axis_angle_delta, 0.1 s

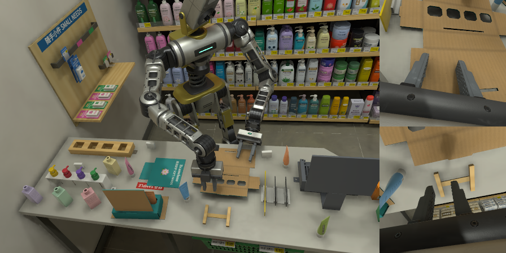R 607 -311 112, 10 -8 -99, 64 77 0, 28. L 498 -73 17, 52 -72 -46, -81 -59 0, 46. Base. Camera 1183 -550 1027, -69 25 -68, 47 87 -15

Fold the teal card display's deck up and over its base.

right position: 0.8 -0.6 -0.9; rotation: 0.52 0.85 -0.03 1.4
left position: -0.1 0.2 -1.3; rotation: 0.80 0.60 0.01 1.9
base: 0.0 0.0 0.0
